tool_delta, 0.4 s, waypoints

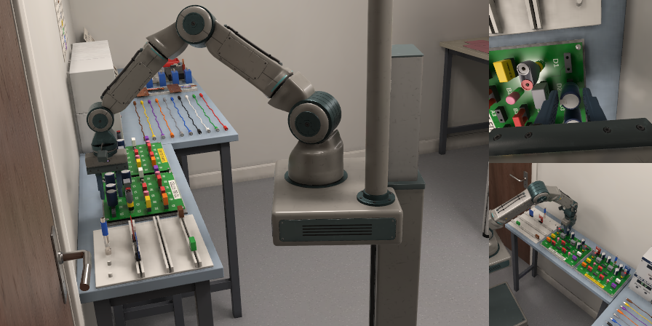R -413 663 1520, -1 100 0, -97 -1 -24, 37. Base. Camera 725, -2 36 93, 100 6 0

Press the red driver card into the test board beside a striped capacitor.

R512498457500500500500 B500500500
